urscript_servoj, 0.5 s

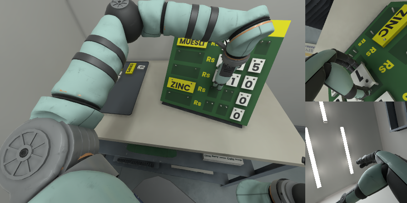R joints 10 11 -36 132 -134 -68 -128, 289 -113 315, 15 44 89, 5 -90 44, 81, tips 13 -10 103, 18 89 104, 3 90 105. L joints 113 48 -91 91 -111 93 51, 573 107 174, 75 16 -64, 63 14 77, 43, tips 12 -11 104, 18 -66 105, 3 -67 105. Torso joints 214. Base. Head 39 42. Camera 141 53 483, 46 47 -75, 62 -78 -10
servoj([0.1768, 0.1954, -0.6262, 2.2962, -2.3397, -1.1899, -2.2328]) # right
rq_move(0) # right
set_thumb([0.013, -0.010, 0.103]) # right
set_index([0.018, 0.089, 0.104]) # right
set_middle([0.003, 0.090, 0.105]) # right
servoj([1.9805, 0.8304, -1.5874, 1.5891, -1.9323, 1.6263, 0.8866]) # left
rq_move(120) # left
set_thumb([0.012, -0.011, 0.104]) # left
set_index([0.018, -0.066, 0.105]) # left
set_middle([0.003, -0.067, 0.105]) # left
set_torso([0.214])
set_base([0.000, 0.000, 0.0000])
set_head([0.6799, 0.7330])

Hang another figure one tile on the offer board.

servoj([1.9560, 0.8261, -1.5867, 1.5560, -1.9299, 1.6031, 0.8671]) # left
rq_move(166) # left
set_thumb([0.014, -0.031, 0.101]) # left
set_index([0.017, -0.053, 0.103]) # left
set_middle([0.003, -0.059, 0.104]) # left
set_base([0.000, 0.000, -0.0002])
